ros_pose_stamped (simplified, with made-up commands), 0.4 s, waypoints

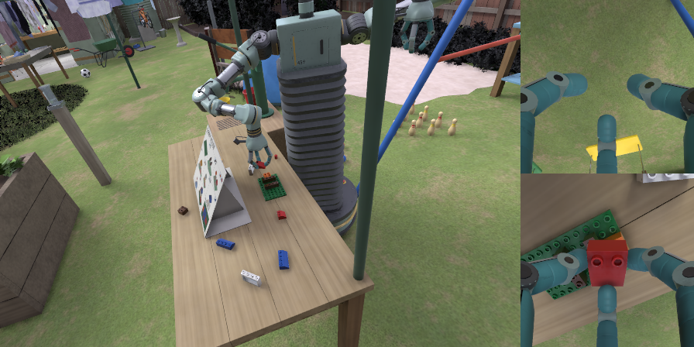R 416 -277 103, 0 0 -100, -74 68 0, 33, tips 0 -25 147, 22 12 147, -21 12 147. L 306 359 469, 0 0 -100, -88 -47 0, 40, tips 0 28 147, 24 -14 147, -24 -14 147. Base. Camera 1417 -140 802, -79 -12 -60, -2 99 -16
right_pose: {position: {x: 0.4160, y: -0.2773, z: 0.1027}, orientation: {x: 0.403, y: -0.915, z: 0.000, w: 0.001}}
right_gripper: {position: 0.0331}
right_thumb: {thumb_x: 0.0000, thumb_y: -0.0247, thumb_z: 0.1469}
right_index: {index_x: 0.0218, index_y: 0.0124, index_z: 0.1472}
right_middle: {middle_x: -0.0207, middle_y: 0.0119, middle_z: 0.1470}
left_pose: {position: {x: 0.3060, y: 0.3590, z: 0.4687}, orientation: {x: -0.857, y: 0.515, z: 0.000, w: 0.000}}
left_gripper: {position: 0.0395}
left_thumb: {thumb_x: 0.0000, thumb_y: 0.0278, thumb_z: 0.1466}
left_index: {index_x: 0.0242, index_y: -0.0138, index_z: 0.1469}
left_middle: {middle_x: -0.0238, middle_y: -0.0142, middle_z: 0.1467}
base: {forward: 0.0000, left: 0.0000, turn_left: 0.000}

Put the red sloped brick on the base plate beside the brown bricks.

right_pose: {position: {x: 0.4832, y: -0.2428, z: 0.0830}, orientation: {x: -0.031, y: -1.000, z: 0.003, w: 0.001}}
right_gripper: {position: 0.0185}
right_thumb: {thumb_x: 0.0000, thumb_y: -0.0187, thumb_z: 0.1449}
right_index: {index_x: 0.0157, index_y: 0.0058, index_z: 0.1448}
right_middle: {middle_x: -0.0170, middle_y: 0.0093, middle_z: 0.1456}
left_pose: {position: {x: 0.3056, y: 0.3586, z: 0.4689}, orientation: {x: -0.857, y: 0.515, z: 0.000, w: 0.000}}
left_gripper: {position: 0.0398}
left_index: {index_x: 0.0250, index_y: -0.0140, index_z: 0.1477}
left_middle: {middle_x: -0.0235, middle_y: -0.0139, middle_z: 0.1468}
base: {forward: 0.0004, left: 0.0001, turn_left: 0.000}
